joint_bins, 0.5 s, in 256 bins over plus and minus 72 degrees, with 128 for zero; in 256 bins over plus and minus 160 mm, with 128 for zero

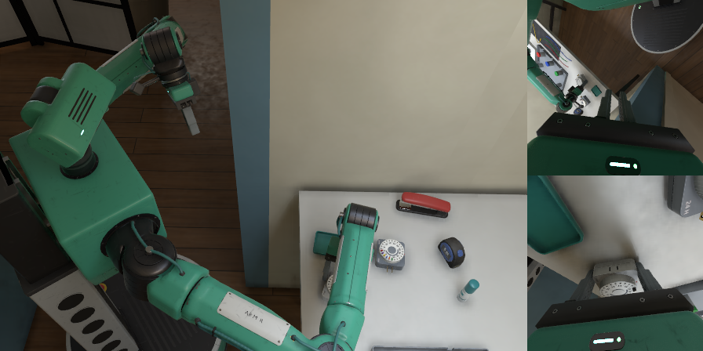R joints 79 65 -89 105 -94 105 6, 483 -429 19, -31 -21 -93, 57 -82 0, 74. L joints 88 22 -46 130 -72 97 -78, 328 6 325, -2 -47 -88, 18 86 -47, 14. Torso joints 535. Camera 32 -734 1214, 33 48 -82, 82 -57 -1

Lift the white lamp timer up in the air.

136 127 132 134 140 138 153 149 128 128 128 128 128 128 128 33 127
